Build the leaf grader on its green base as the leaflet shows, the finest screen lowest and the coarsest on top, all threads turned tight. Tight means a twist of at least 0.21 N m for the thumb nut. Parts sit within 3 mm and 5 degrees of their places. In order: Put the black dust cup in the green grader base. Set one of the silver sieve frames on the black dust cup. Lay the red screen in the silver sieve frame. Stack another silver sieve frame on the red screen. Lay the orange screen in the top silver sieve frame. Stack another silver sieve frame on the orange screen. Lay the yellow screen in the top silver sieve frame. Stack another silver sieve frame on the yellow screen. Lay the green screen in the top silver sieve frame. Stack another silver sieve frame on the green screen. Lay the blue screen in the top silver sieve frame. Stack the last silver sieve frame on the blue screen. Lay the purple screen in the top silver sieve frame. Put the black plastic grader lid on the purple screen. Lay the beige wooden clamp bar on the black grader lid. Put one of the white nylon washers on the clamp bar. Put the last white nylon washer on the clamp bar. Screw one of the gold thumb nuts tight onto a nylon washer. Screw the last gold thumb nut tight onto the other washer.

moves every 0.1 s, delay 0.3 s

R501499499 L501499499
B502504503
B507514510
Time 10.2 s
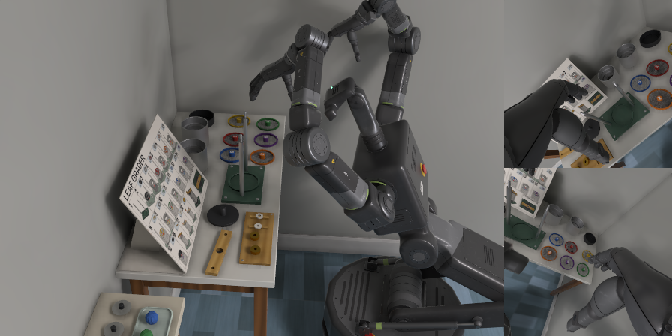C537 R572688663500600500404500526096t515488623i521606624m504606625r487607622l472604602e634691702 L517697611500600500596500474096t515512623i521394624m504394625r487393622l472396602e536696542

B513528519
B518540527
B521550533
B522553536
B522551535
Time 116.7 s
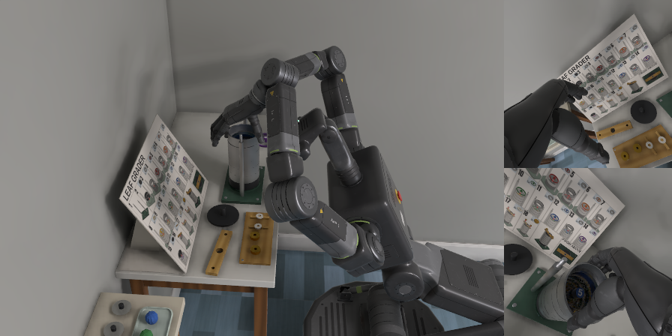C537 R493731614500600500400500508095t515489623i521597625m503600625r488597621l472591608e565699673 L491697553500600500600500492096t515512623i521394624m504394625r487393622l472396602e523696489

Rt500494496i500503500m500508499r500507500l500507497
Rt499491495i500512496m500509497r500513497l500510495
Rt500494497i500510497l500510495
Rt501499500l500512493
R501497499t500502502m501501500
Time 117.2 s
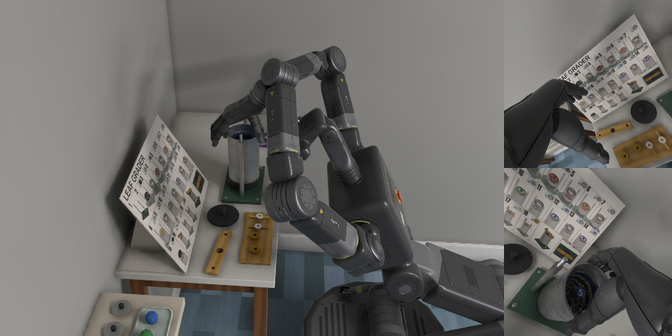C537 R493732614500600500400500508096t516484621i522602625m503606625r487603621l472596607e565699673 L491697553500600500600500492096t515512623i521394624m504394625r487393622l472396602e523696489

R501489499t500503502
R501480501t499502501
R503471508
R506467517t500504502i499494503m500497502r500498502l500494504
R510469532500501500500t500508504i499489504m500491503r500492503l500490506e509508511
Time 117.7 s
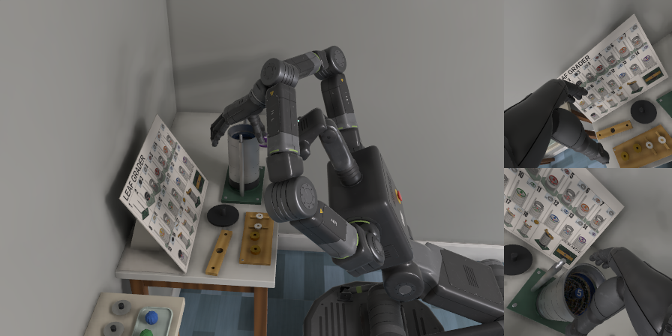C537 R493729614500600500400500508096t515482620i522611622m504611623r487612618l472608600e565699673 L491697553500600500600500492096t515512623i521394624m504394625r487393622l472396602e523696489

R513476544500504500500t500511504i500486503m500488502r500488503l500489506e512513517
R513488548501510500500t500512502i500490501m500488501r500488501l500491504e515514518
R513500545502516499500t500510501i500491500m500489500r500489500l500492504
R512511538502519499500t500505500i500489500m500488500r500488500l500499501
R510517533502520499500t500499500i500487500m500488500r500487500l500496502
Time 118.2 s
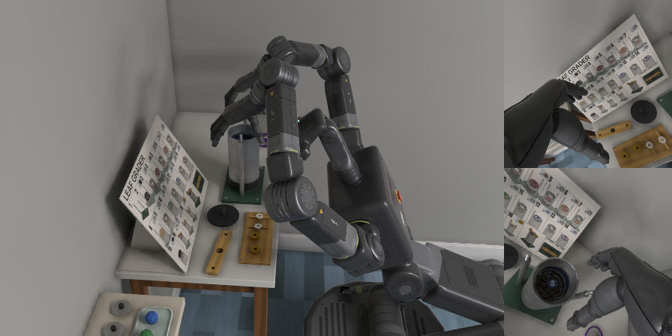C537 R497716628500600500401500512094t515491624i521598626m504601625r487603621l472598606e570701676 L491697553500600500600500492096t515512623i521394624m504394625r487393622l472396602e523696489

R508521529502520499500t500499500i500488500m500488500r500487500l500492502
R508523526502520499500t500506500i500488500m500488500r500488500l500489502
R508525524502520499500t500511500i500488500m500488500r500488500l500489501
R508526523501519499500t500510500i500495500m500490500r500490500l500489500
R507528523501519500500t500510500i500495500m500495500r500495500l500491500e508509507
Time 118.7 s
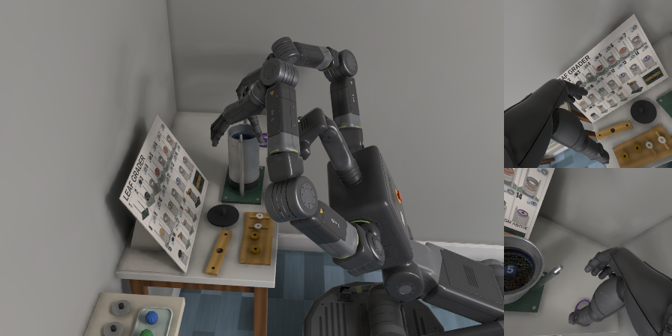C537 R502724647502600502410501544070t515497625i521582625m504583625r488584621l472588609e577706683 L491697553500600500600500492096t515512623i521394624m504394625r487393622l472396602e523696489

R508529524500520500500t500510500i500498500m500497500r500497500l500497500e510507506
R508530524500520500500t500510500l500498500e512505504
R509530525500520501500m499500500e512506504
R509533527499520501500t501511498i500494499m500496499e513509505
R509536530498519501500t500503500i500499500m500499500e512514508
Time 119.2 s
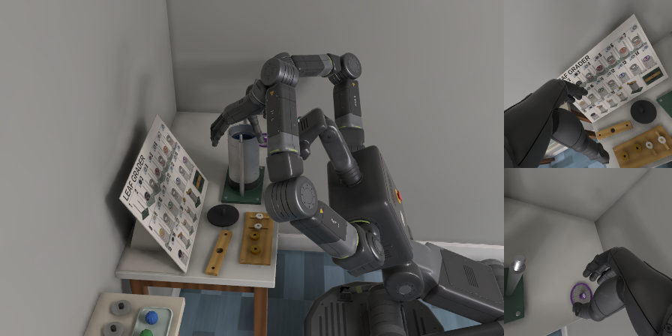C537 R505738659504600501431502572043t515513625i521572625m504572625r488573621l472575610e581711687 L491697553500600500600500492096t515512623i521394624m504394625r487393622l472396602e523696489

R510540532498518501500t500506499i500498500m500498500e512516509
R510540531499518500500t499500500i500503500m500502500e511512507
R509536528503517496500e503498499
R507530522505514493500i500502500e493489494
R505520514506510492500
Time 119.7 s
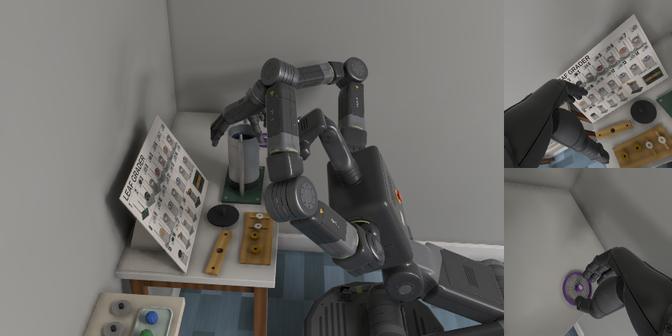C537 R510757674502600497458503591032t515523624i521569625m504570625r488572621l472574610e588718690 L491697553500600500600500492096t515512623i521394624m504394625r487393622l472396602e523696489

R503512508504506494500
R502505504
R501501501501501499500
hold
hold
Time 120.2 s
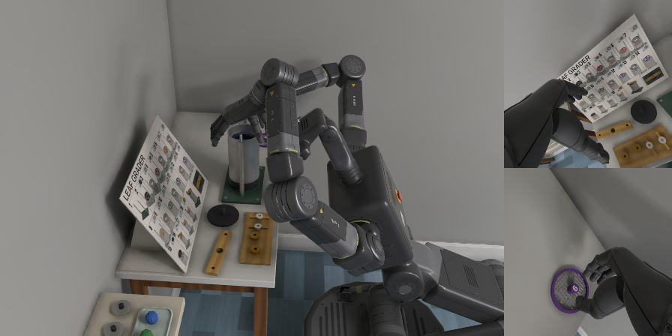C537 R513769683511599502476501597034t515523624i521571625m504571625r488572621l472574610e586715689 L491697553500600500600500492096t515512623i521394624m504394625r487393622l472396602e523696489

R501498499
hold
R501500499
R501505499
R501512500
R500516500
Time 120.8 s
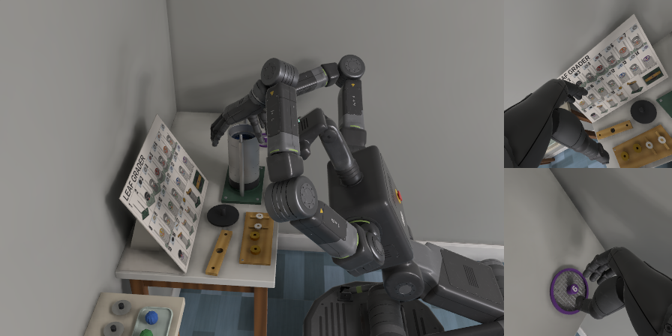C537 R513770684512599503477500597034t515523624i521571625m504571625r488572621l472574610e586715689 L491697553500600500600500492096t515512623i521394624m504394625r487393622l472396602e523696489

R500518499t500502500i500497500m500498500r500497500l500498500
R501516499t500508500i500492500m500492500r500492500l500492500
R501512499t500510500i500488500m500489500r500488500l500489500
R501506499t500510500i500490500m500489500r500490500l501489500
Rt500502500i500495500m500496500r500495500
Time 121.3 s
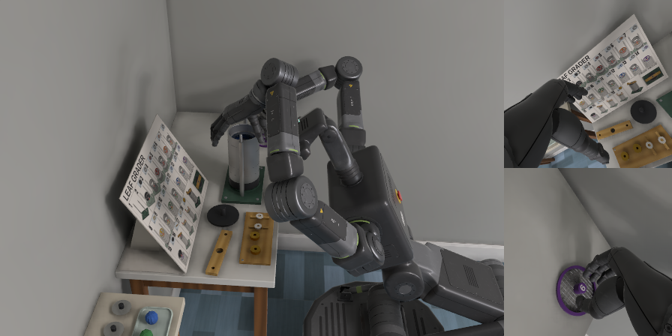C537 R512777684512599503477500597032t515523624i521570625m504571625r488570621l472573610e585717690 L491697553500600500600500492096t515512623i521394624m504394625r487393622l472396602e523696489

Rt500498500i500499500m500501500r500496500l500495499
Rt501505498i500497498m500500499r500497500
Rt501513496i500494498m500498499l500498500
R501493499t502517495i500493498m500496499
R501483499t502515496
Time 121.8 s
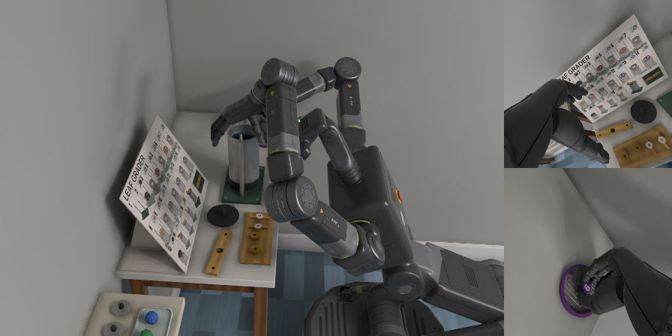C537 R512780684512599503477500597016t515530624i521560625m504562625r488559622l472560609e584718691 L491697553500600500600500492096t515512623i521394624m504394625r487393622l472396602e523696489

R501469494500497500500t501511497i499492498m500496499r500498500l500498500
R502456487500492500500t501507498
R503453480500486500500
R504458475500482500500i499492497
R503465473500480500500i500493498
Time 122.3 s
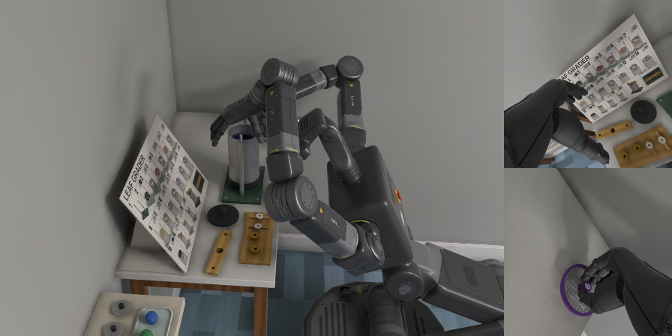C537 R512772682512599503474500597012t515534623i521561626m504562625r488556621l472558609e585716690 L491697553500600500600500492096t515512623i521394624m504394625r487393622l472396602e523696489

R503471474500480500500t501510497
R503474475500480500500t501509498i500494498
R503476476500480500500
R502477477500480500500
R502478477500480500500t501511497i499493498m501495499r500499500l500498500
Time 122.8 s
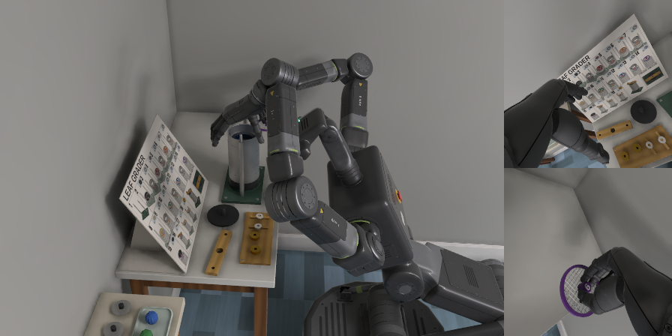C537 R514753670510599507445500583012t515533624i522559626m504561625r488555621l472557609e591711686 L491697553500600500600500492096t515512623i521394624m504394625r487393622l472396602e523696489

R503479478500480500500
R503480478499480500500 Lm500501500r500501500
R502480478499480500500 L500502500501501501500t500494501i500506501m500506500r500506500l500504502
R502480478500480500500 L500507501503502502500t500489501i500511501m500512500r500512500l500509504
R502480477500480501500 L497517503506505503500t500489501i500512501m500512500r500512500
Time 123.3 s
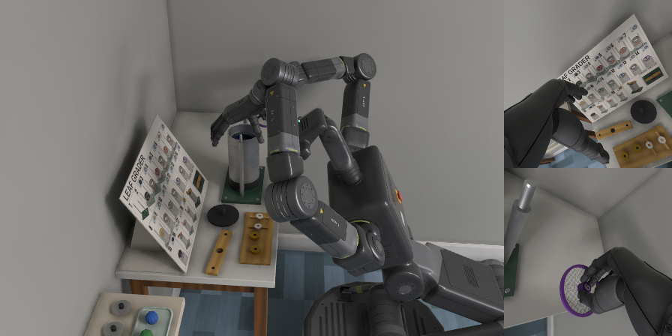C537 R514743659508599510419500559012t515533624i521559626m504560626r488554621l472555609e593711685 L491697553500600500600500492096t515512623i521394624m504394625r487393622l472396602e523696489

R502479476500480500500 L495530506509508504500t500488500i500512500m500512500r500512500
R502479475499480500500 L492541510507510503500t500488500i500511500m500512500r500512500l501505503
R501480475500480500500 L491547513501511501500t500488500i500511500m500512500r500512500l501510503
R501480474500480500500 L491550516496512499500t500487500i500511500m500512500r500512500l501514503e482523496
R501481473500480500500 L490550517495513499500t500489500i500512500m500512500r500512500l500516501e483522499
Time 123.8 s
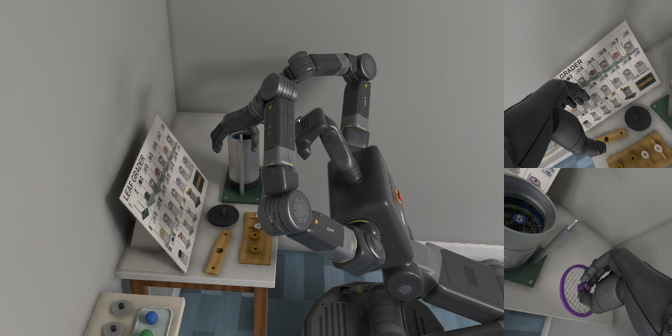C537 R515733648504599512404500527012t515532624i521559626m504560626r488554621l472555609e594710685 L489706556496600509599506484073t515498624i521410626m504409625r488409622l472404606e519702483

R499481469499480500500 L490550516495514499500t500490500i500510500m500507500r500506500l500512500
R496480465499480500500 L490551516496516499500t500498500i500506500m500505500r500505500l500504500
R489481461500484500500t501512497i499492498m500495497 L490551516497515499500t500498500i500503500m500503500r500503500l500503500
R480484458500490500500t501513496i499491497m500494497 L490550515498514499500t500501500m500501500r500503500
R470492461500495500500t501515496i499490497 L490550515499510499500t500492499i500505499m500502499e485527503
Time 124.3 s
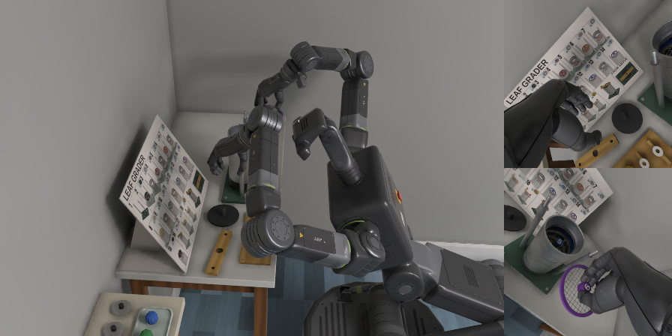C537 R514724634499599512400500492012t515532624i521559626m504560626r488554621l472555609e591706682 L484732564498600503592503462039t515481624i521427626m504426625r488425622l473424609e510715480

R462503468t501516495e463483480 L490550515500507500500t500498500i500500499m500501500e488525503
R465511480t502515495i500491497e463495491 L492541512500503500500t500494499i500502499m500502499
R473515490t501514496 L494530509t500501500i500497500m500500501
R485509496499500501500t501512496i500492497 L498515505
Rt501507498i499494498m500496498 Li500498501
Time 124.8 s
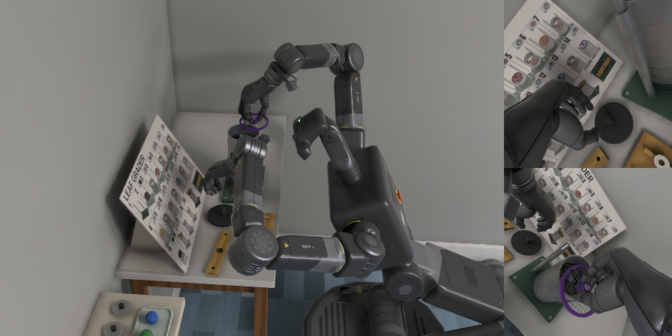C537 R500720616498599513402501478012t515533624i521559626m504560625r488554621l472555609e579694671 L479758572500600500583500445033t515477624i521431625m504428625r488428622l473426609e501729482

R500499500i499495498
R501499500
Rt501510497
Rt500511497i500494498 L500499500
Rt500512497m501496498
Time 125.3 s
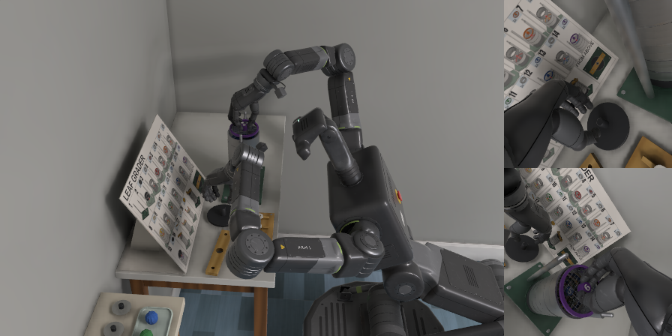C537 R494724614498599512402500478012t515532624i521559626m504559625r488554621l472555609e572694670 L478764574500600500583500445034t515477624i521428626m504428626r488428622l473426609e499733483

R501499499i499493498m501495498 L501504500
R500500500498500500500 L501512499
R499503500497500500500 L500519499
R499505501497500499500 L500522500i500501500m500502500r500501500
R500508500t501511497m500495498 L501521500t500495501i500507500m500507500r500506500l500506500
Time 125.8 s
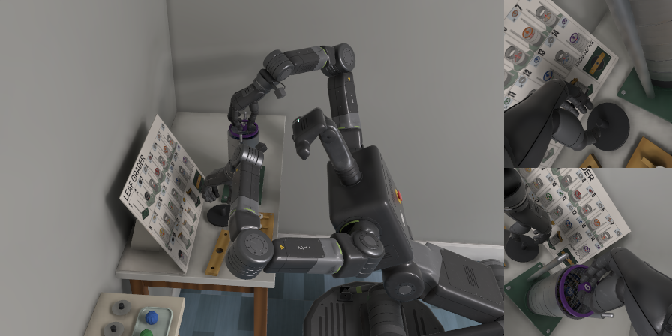C537 R494724614498599512402500478012t515532624i521559626m504560625r488554621l472555609e572695670 L477765574500600500584500445034t515477624i521428626m504428626r488428622l473426609e499733483

R501512500t501510497 L501518499t500489501i500512500m500512500r500512500l500512500
R502513499i500494498 L501511499t500489500i500512499m500508499r500512500l500512500
R501513499t501509497m500496498 Lt500494499i500506499m500506499r500505500l500505500
R501509499t500504499i500497499m500498499 L501500500m500501499r500505500l500505500
R501505500t500500501i499500500m501500500 Lt501492497i500504499m500502499r500504500l500505500
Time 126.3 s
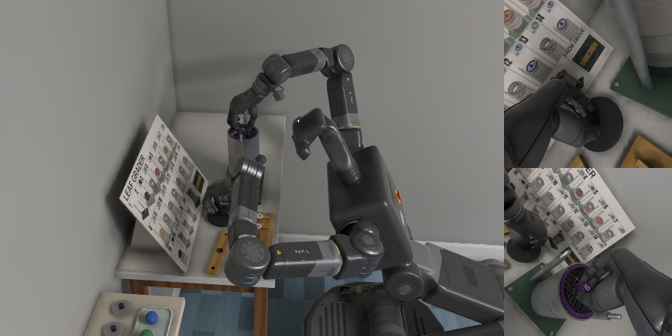C537 R493729615499600508402500478012t515532624i521559626m504560625r488554621l472555609e571696672 L477776574500600500584500445020t515471625i521437626m504437626r488436622l472434609e498739482

Rt500499500i500501500m500501500r500501500l500501500 Lt501484495i500508498m500504499
Rt500499500i500502500m500502500r500502500l500502500 Lt502481494i499510497m500505499
Rt500498499i500503500m500503500r500503500l500503500 Li499511496r500501500
Rt500497500i500504500m500504500r500504500l500504500 Li499512496m500505498r500502500l500501500
Rt500495500i500508500m500506500r500510500l499511500 L501499499t502486495i499511496
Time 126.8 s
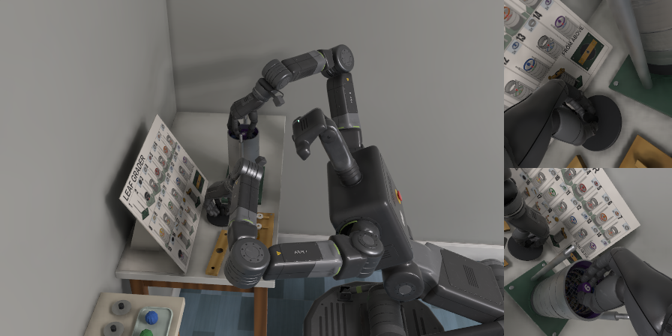C537 R493732615499600508402500478015t515530625i521560626m504561625r488554621l472555609e571697673 L477776574500600500584500445011t515466623i521440625m504441625r488444622l472442609e498739482

Rt500497500i500506500r500510500l500511500 Lt501489496i499509497m500504498
Rr500509500 Lt501489497
Rl501505500 L501498499
L502498499m501503499
hold
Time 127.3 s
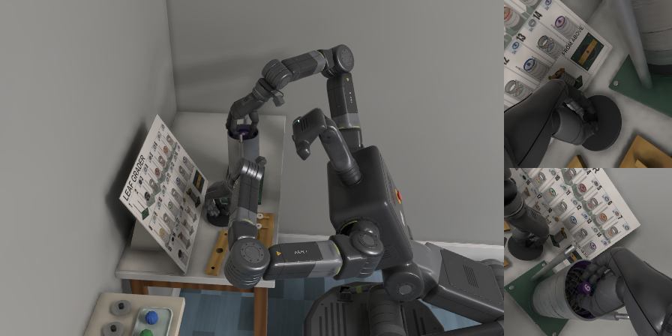C537 R493732615499600508402500478027t514526625i521568626m504567625r488565621l472567609e571697673 L477776574500600500584500445010t515466624i521440625m504441625r488446622l472443609e498740482

hold
hold
R501489499 L501489499
R501479500 L500477500
R502470507 L499460504e504478507
